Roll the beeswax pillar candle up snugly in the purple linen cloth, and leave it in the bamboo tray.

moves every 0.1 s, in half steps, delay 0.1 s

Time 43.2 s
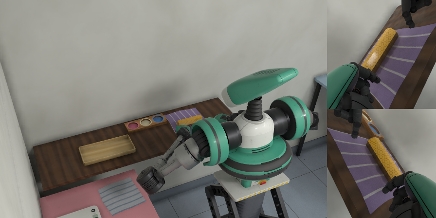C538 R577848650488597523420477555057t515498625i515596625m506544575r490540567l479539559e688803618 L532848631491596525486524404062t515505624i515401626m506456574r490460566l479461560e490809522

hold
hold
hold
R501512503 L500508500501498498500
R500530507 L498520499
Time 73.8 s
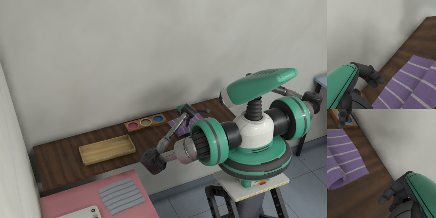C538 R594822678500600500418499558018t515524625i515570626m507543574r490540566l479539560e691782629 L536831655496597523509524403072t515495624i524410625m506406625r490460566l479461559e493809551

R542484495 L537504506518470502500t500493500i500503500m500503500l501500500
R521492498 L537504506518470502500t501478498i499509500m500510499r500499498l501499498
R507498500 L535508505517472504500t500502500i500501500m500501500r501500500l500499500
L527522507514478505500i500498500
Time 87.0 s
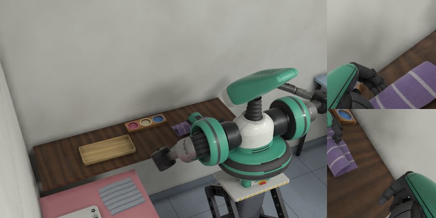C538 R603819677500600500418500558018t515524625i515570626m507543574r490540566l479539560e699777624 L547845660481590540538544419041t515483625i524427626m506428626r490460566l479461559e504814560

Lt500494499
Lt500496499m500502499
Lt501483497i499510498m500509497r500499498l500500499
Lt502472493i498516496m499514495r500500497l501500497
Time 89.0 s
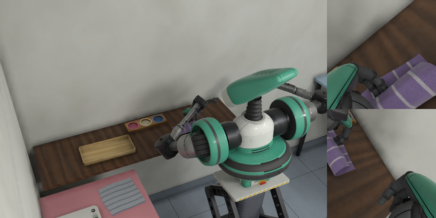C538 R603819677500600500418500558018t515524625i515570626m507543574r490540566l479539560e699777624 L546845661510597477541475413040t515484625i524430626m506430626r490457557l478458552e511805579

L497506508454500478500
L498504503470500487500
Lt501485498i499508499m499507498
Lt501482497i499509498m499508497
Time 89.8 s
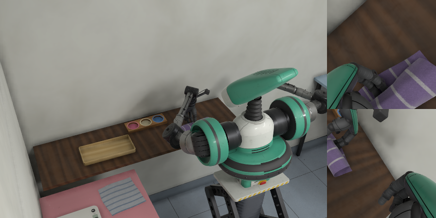C538 R603819677500600500418500558018t515524625i515570626m507543574r490540566l479539560e699777624 L546846662522584451536446424039t514484625i524430626m506430626r490457557l478458551e517801586

Lt502481497i498510498l500500499
Lm500509497
hold
Li499510498
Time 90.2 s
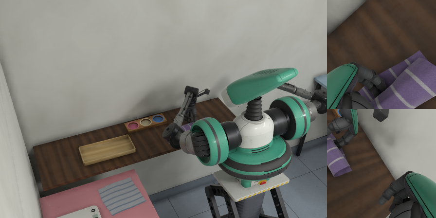C538 R603819677500600500418500558018t515524625i515570626m507543574r490540566l479539560e699777624 L546846662522584451536446424039t515484625i524429626m506430626r490456556l478458551e517800586

Lt501483497i499509498m500507498r500501500l500500501
Lt501491499i500501500m500499499r500502503l500500502
Lt500503500i500490500m500489500r500504505l501502507
Lt500509499i500485499m500484499r500502509l501502505
Lt500511500i500485499m500486500
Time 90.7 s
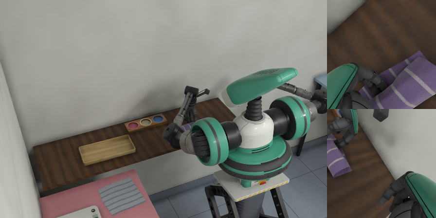C538 R603819677500600500418500558018t515524625i515570626m507543574r490540566l479539560e699777624 L546846662522584451536446424044t515484625i524424626m507424626r490460560l478460555e517800586

Li500492499r500500504l500500502
Lt500503500m500498500r500500502
L500502500i500496500m500499500
Ll501500502
L500498500502500501500i500496500m500498500
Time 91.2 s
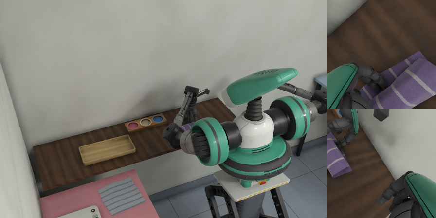C538 R603819677500600500418500558018t515524625i515570626m507543574r490540566l479539560e699777624 L546845662522584451536446424063t515493624i524416625m507415625r490460566l478460558e517800586

L501496498509500504500i500495500
L502494497522500510500m500499500l500501501
L503494492535500517500i500500501
L504492488546500522500i500502500m500501500
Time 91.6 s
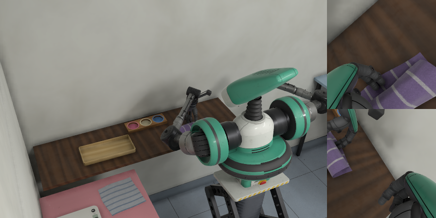C538 R603819677500600500418500558018t515524625i515570626m507543574r490540566l479539560e699777624 L546845662516592465539461417066t515493624i524411625m507413625r490460566l478461560e513804581

L505494486553500525500e457528443
L505496486560500526500e458526442
L506500487561500528500e466526443
L507504486560500526500e479524446
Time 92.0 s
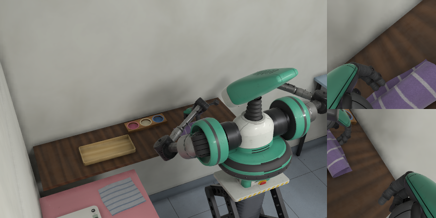C538 R603819677500600500418500558018t515524625i515570626m507543574r490540566l479539560e699777624 L546844661499600500543500410065t515493624i524413625m507414625r490460566l478461560e507808572

L506506487553500525500
L505506489547502520500
L503506492536502515500
L502504497519500508500
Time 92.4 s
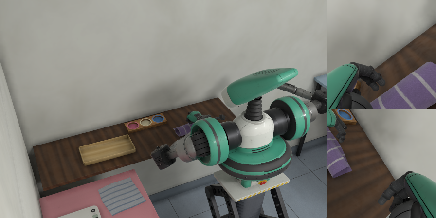C538 R603819677500600500418500558018t515524625i515570626m507543574r490540566l479539560e699776624 L547845659483592536538540417065t515493624i524413625m507414625r490460566l478461560e503813562

hold
hold
hold
Lt500496500i500505500m500505500
L497502501t500490500i500511500m500510500
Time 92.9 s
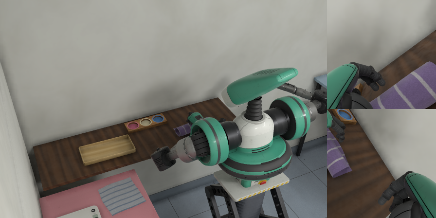C538 R603819677500600500418500558018t515524625i515570626m507543574r490540566l479539560e699776624 L547845659481589540538545419064t515493624i524413625m507414625r490460566l478461560e504814560

Lt500488500i500513500m500512500
Lt500489500i500512500m500512500
Lt500491500i500505500m500505500
Lt500497500i500504500m500504500
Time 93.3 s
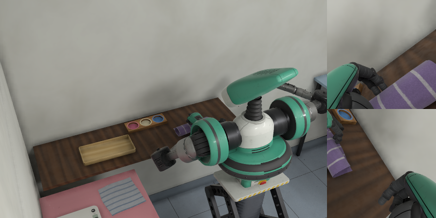C538 R603819677500600500418500558018t515524625i515570626m507543574r490540566l479539560e699776624 L547845660481590540538545419042t515483625i524426625m507426625r490460566l478461560e504814560

Lt500500499i500501500m500502500
L500498500497500501500t501484496i499509498m499510497r500500498l501499498
L498496503485500494500t503468491i498516496m499516494r500500497
L495494507469500486500t504458485i498521493m499521491l501500497
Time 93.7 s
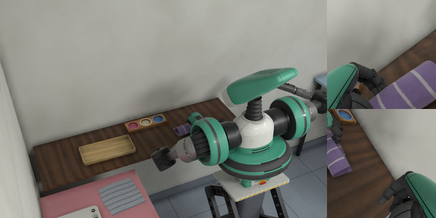C538 R603819677500600500418500558018t515524625i515570626m507543574r490540566l479539560e699776624 L547845660481590540538544419040t515483624i524428625m506428626r490460566l479461560e504814560

L496494509454500478500i498521494r500500497l501500497e504480537
L496494512447500475500t504458485r500500497e510474548
L496498512440500474500t504459486m499521492r500500497l501500498e520472555
L495502511437500471500t504462488i498520495m499520493r500500497l500500498
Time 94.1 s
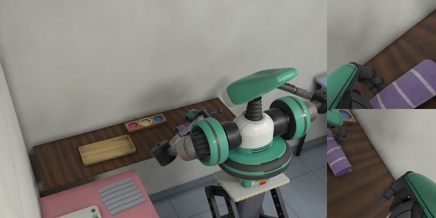C538 R603819677500600500418500558018t515524625i515570626m507543574r490540566l479539560e699777624 L546845661494599511542513410039t515482624i524428625m507429625r490460562l479461556e505810567

L495506511439500472500t503467491i498518496m499518494l500500498
L496508509442500475500t502472493i498515497m499515495r500499497l500500498
L497510508450500478500t501476495i498513497m499513496l500499498
L498508506459500482500t501480496i499511498m500511497r500499498l500499498
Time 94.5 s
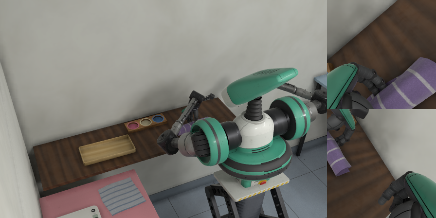C538 R603819677500600500418500558018t515524625i515570626m507543574r490540566l479539560e699776624 L546845662514594468540465415039t515483624i524428625m506429626r490460559l479461554e512804580

L499504504478500490500t501483497i499510498m500510497
Lt501482497r499499499l500499499
L500498500500500500500t501477496i499512498m499512497
Lt502471493i499515496m499515495r500499499l500499499
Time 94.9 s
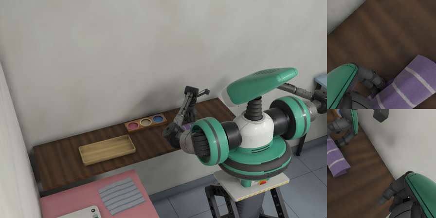C538 R603819677500600500418500558018t515524625i515570626m507543574r490540566l479539560e699776624 L546846662522584451536446424040t515484624i524429625m507429626r490459557l479459552e517800586

L500498500t502469492i498516496r500498499
Lt502470493i498515497r500499500
Lt501479496i499508498m500508497r500500502l500501501
L501496498t500496500i500495500m500494499r500502506l501502506
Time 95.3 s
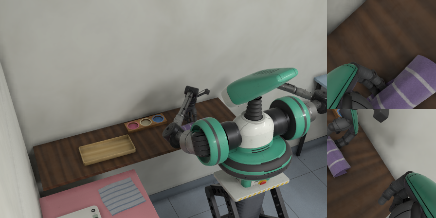C538 R603819677500600500418500558018t515524625i515570626m507543574r490540566l479539560e699776624 L546846662522584451536446424039t515484625i524429626m506430626r490457556l478458551e517800586

L501494498502500501500t500508500i500486500m500485499l501502505
L501494498506500502500t500511499i500485499m500484499
L501494496519500508500t500512500r500502503l500500502
L500494493531500514500t500505500i500496500m500496500r500501503l500500502
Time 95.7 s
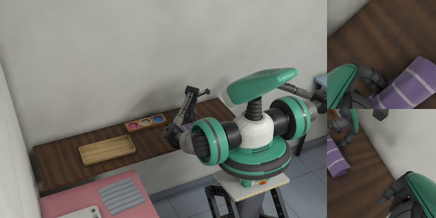C538 R603819677500600500418500558018t515524625i515570626m507543574r490540566l479539560e699776624 L546845662521586454536449422060t515490624i524415625m506415625r490459562l479461556e517800586

L502494489544500521500r500500502
L505494489552500524500m500501500r500500502l500500502
L507496486558500525500i500501500r500499502e459526443
L506498485560500526500e464524443
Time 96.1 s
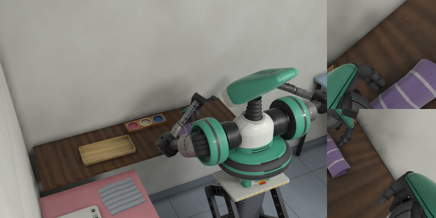C538 R603819677500600500418500558018t515524625i515570626m507543574r490540566l479539560e699776624 L546844661506599486542484411065t515493625i524413626m506413625r490460565l478461558e509806576

L506502485560500526500l501500501e473524447
L506506487555500526500
L505506489550500522500
L503506492541500518500
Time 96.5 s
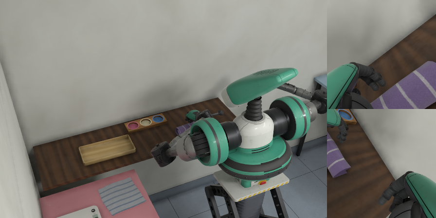C538 R603819677500600500418500558018t515524625i515570626m507543574r490540566l479539560e699777624 L547844660487595527540530413064t515493625i524414626m506414625r490460566l479461559e504811565

L502504497524500511500
hold
hold
L500502500
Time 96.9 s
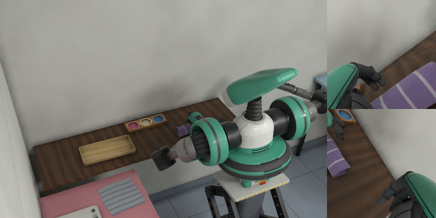C538 R603819677500600500418500558018t515524625i515570626m507543574r490540566l479539560e699777624 L547845660480589540538545419064t515493625i524414626m506414625r490460566l479461559e503814561

Lt500498500i500502500m500503500
L498502499498500499500t500492500i500508500m500508500
L498502499498502499500t500489500i500511500m500512500
Lt500489500i500512500m500512500
L500500500t500490500i500505500m500505500
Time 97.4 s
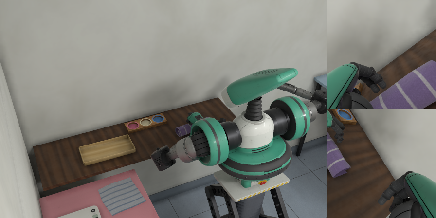C538 R603819677500600500418500558018t515524625i515570626m507543574r490540566l479539560e699777624 L547845659481590540538544418051t515487625i524421626m506421625r490460566l479461559e503814560

Lt500497500i500506500m500505500
Lt500496500
Lt500495500
L499500502497500498500t501483497i499508498m500507498r500500498l500500499
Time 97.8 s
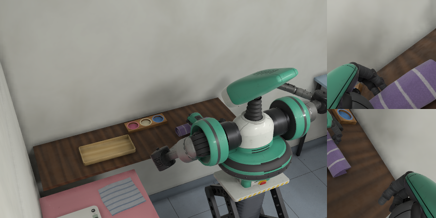C538 R603819677500600500418500558018t515524625i515570626m507543574r490540566l479539560e699777624 L547845659481590540537544418041t515483625i524427626m506428625r490460566l479461559e503814560

L498498503484500491500t503467491i498516496m499514495r500500497l500500497
L495496507469500486500t503463488i498519495m499517494
L495496511455500481500t502470491i498516496m499514495r500500497e504478539
L495496511445500477500t502471492m500514496r500500497l501500498e512472550
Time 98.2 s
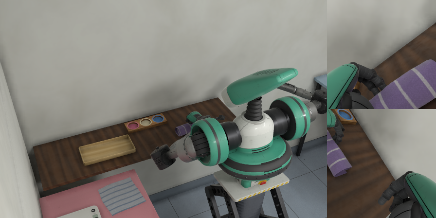C538 R603819677500600500418500558018t515524625i515570626m507543574r490540566l479539560e699777624 L547845660486595530540532414039t515482625i524427626m506428625r490460564l479461557e503813563

L495500511439500472500t502472493i499515497m500513496l501499498e521472554
L495504511437500471500t502473493r500500497l501499498e531472558
L498508511439500472500r500500497l500500498e536472561
L498510511440500474500t502475494i498514497l500500498
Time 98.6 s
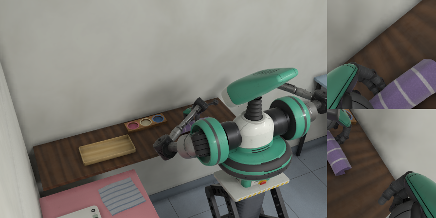C538 R603819677500600500418500558018t515524625i515570626m507543574r490540566l479539560e699776624 L546845661505599488542487410039t515481625i524427626m507427625r490460561l479460555e507807574

L497512508448500476500m499512496r500499497l500500498
L498510506459500482500t502476494l500499498
L499508502478500490500
Lr499499499
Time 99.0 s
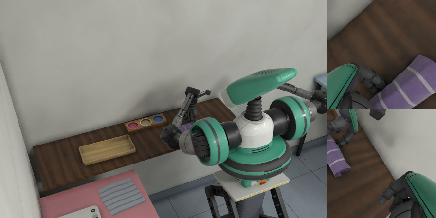C538 R603819677500600500418500558018t515524625i515570626m507543574r490540566l479539560e699777624 L546846662522586453536448422039t515482625i524427626m506428625r491459558l479460552e516800586

L499502497t502473493i499515496m500513496l500499499
Lt503469492i499517496m500514496r499499499
hold
Lt502478495i499509498m500508497r500500501l500501501
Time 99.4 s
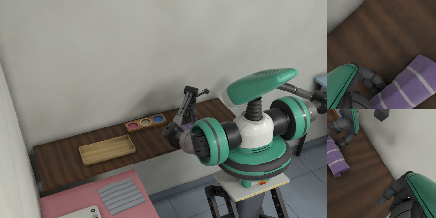C538 R603819677500600500418500558018t515524625i515570626m507543574r490540566l479539560e699777624 L546846662523584450535445424039t515482625i524427626m507428625r490458556l478458551e517799586

L501502498t500496500i499496500m500495500r500501504l500501503
Lt500509500i500487500m500487500r500502508l501503506
Lt500512500i499486500m500486500l501502507
Lt500514500m500489500
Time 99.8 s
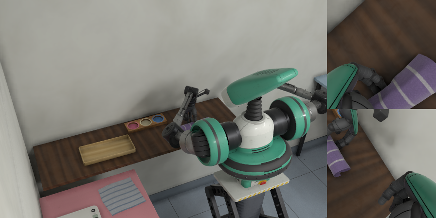C538 R603819677500600500418500558018t515524625i515570626m507543574r490540566l479539560e699777624 L546846662523584450535445424049t515485625i524421626m507420625r490460562l479461555e516800586

Lt500506500i500491500r500500502
Li501492499r500500502l500500501
Li501492499m499496500
L497502501i501492499
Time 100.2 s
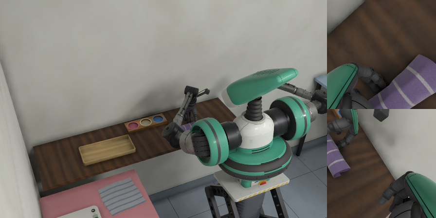C538 R603819677500600500418500558018t515524625i515570626m507543574r490540566l479539560e699777624 L546846661523584451535446424063t515494625i523417625m507415625r490460565l479461559e516800586

L498500499503500502500t500499500i501492500
L499498497514500507500i501492500
L501498496525500513500
L500498493535500517500m500501501
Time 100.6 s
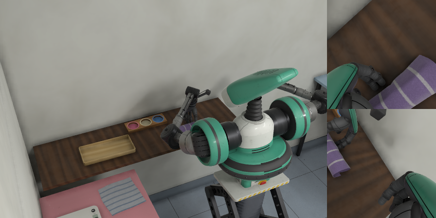C538 R603819677500600500418500558018t515524625i515570626m507543574r490540566l479539560e699777624 L546845661520588457537452420067t515493625i524411625m506412625r490460566l478461559e515801585

L501498491541500518500i500501500m501502500
L504502491541500518500i500505500
L506508492539500517500
L506512492533500513500
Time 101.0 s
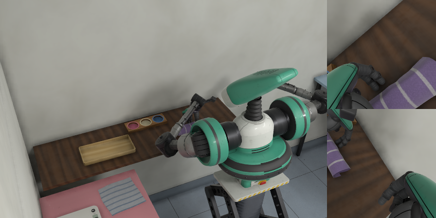C538 R603819677500600500418500558018t515524625i515570626m507543574r490540566l479539560e699777624 L546846661507598483541482411066t515493625i524411625m507413625r490460566l478461559e509806576

L505514493525500510500i499502500
L502514497515500506500
L499512497
L498506499502500501500
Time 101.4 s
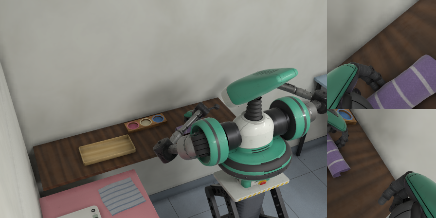C538 R603819677500600500418500558018t515524625i515570626m507543574r490540566l479539560e699777624 L547849660500600499542499409064t515493625i523414625m507413625r490460566l478461559e506810569

hold
hold
Li500504500m500503500
L500500500t500497499i500506500m500505500
Li500506500
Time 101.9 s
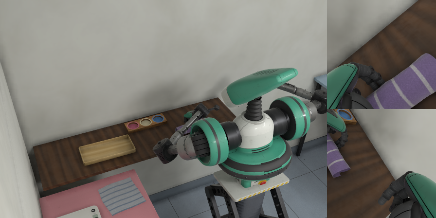C538 R603819677500600500418500558018t515524625i515570626m507543574r490540566l479539560e699777624 L547849660500600500542500409064t515493625i523414625m507414625r490460566l478461559e506810569

Lt500496499i500506500m500505500
Lt500495500i500505500m500505500
Lt500495500i500504500m500505500
Lt500495500i500504500m500505500
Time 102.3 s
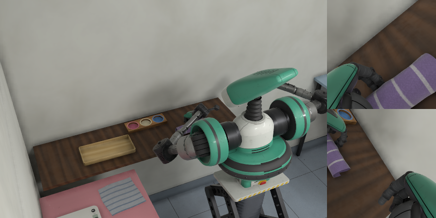C538 R603819677500600500418500558018t515524625i515570626m507543574r490540566l479539560e699777624 L547850660500600500542500409052t515488624i523422625m507420625r490460566l478461559e506810569

Lt500495500i500504500m500505500
Li500504500m500505500
Lt500496500i500504500m500505500
Lt500496500i500504500m500505500
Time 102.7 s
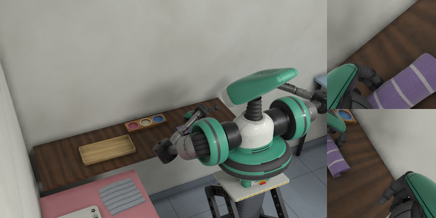C538 R603819677500600500418500558018t515524625i515570626m507543574r490540566l479539560e699777624 L547850660500600500542500409042t515483624i523427625m507426625r490460566l478461559e506810569

Lt500496500m500505500
Lt500495500i500504500m500505500
Li500504500m500506500
Lt500499500i500505500
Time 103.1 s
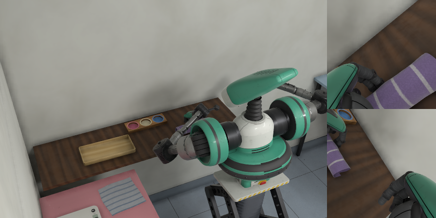C538 R603819677500600500418500558018t515524625i515570626m507543574r490540566l479539560e699777624 L547850660500600500542500409038t515482624i523429625m507430626r490460566l478461559e506810569

Li500505500m500507499
Lt500499500i500506500m499508499
Li500506500m499508499
Lt500498500i500507500m500508499
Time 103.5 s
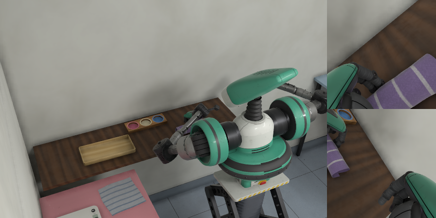C538 R603819677500600500418500558018t515524625i515570626m507543574r490540566l479539560e699777624 L547850660500600500542500409038t515486624i524432626m507433627r490460566l478461559e506810569

Li500508499m500503498
Li500509499
Lt501492499i499506498m499506497
Lt502480497i498511496m499511496r500499498l500499498
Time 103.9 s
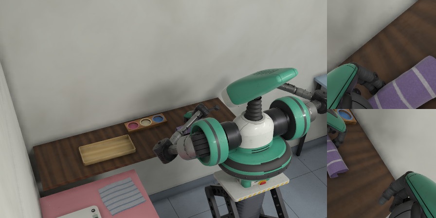C538 R603819677500600500418500558018t515524625i515570626m507543574r490540566l479539560e699777624 L547850660500600500542500409038t514489625i525436627m507436626r490460566l478461559e506810569

Lt503469494i497515494m499515494r500500497l501500497
Lt503466493i497517494m499517493l501499497
Lr500500497l501499497
Lr500500497
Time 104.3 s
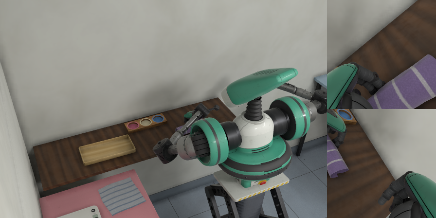C538 R603819677500600500418500558018t515524625i515570626m507543574r490540566l479539560e699777624 L547850660500600500542500409035t515487624i525437626m506437626r490460563l479461556e506810569

Ll500500498
Lr500500497l500500498
Ll500500498
Lr500499497l500499498
Ll500499498
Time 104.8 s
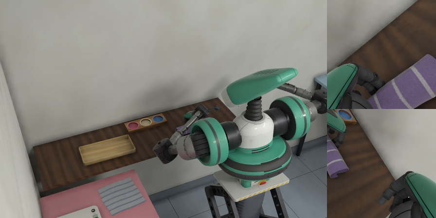C538 R603819677500600500418500558018t515524625i515570626m507543574r490540566l479539560e699777624 L547850660500600500542500409035t515486624i524437626m506436626r490460559l479460553e506810569

Lr500499498
Lr500499498l500499499
Ll500499499
Lr500499499
Lr500498499
hold
L500496500
L500484500e495490507
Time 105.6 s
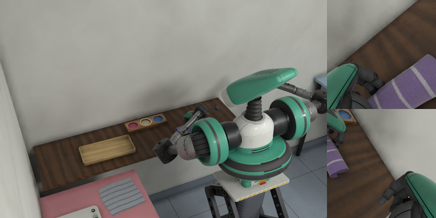C538 R603819677500600500418500558018t515524625i515570626m507543574r490540566l479539560e699777624 L547850660500600500542500409035t515486624i524437626m506436626r490457556l478458551e506810569

L499466504
L493444507
L484430506
L455432498
